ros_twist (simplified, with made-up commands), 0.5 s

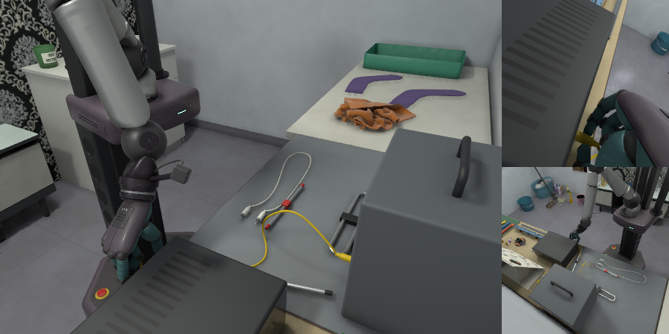R 462 -234 38, 20 14 -97, 18 -98 -10, 4, tips 18 34 106, 19 60 108, 6 45 63, -10 43 56, -22 42 51. Base. Camera 899 -424 522, -59 62 -52, 73 69 -2

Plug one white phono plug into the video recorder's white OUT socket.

twist: {linear: {x: -0.029, y: -0.007, z: 0.041}, angular: {x: 0.00, y: 0.00, z: 0.00}}
gripper: {position: 0.010}
thumb: {thumb_x: 0.000, thumb_y: -0.003, thumb_z: 0.002}
index: {index_x: -0.001, index_y: 0.005, index_z: 0.000}
middle: {middle_x: 0.000, middle_y: -0.001, middle_z: 0.019}
ring: {ring_x: 0.000, ring_y: -0.004, ring_z: 0.011}
little: {little_x: 0.000, little_y: -0.004, little_z: 0.013}
cmd_vel: {linear: {x: 0.000, y: 0.000}, angular: {z: 0.000}}
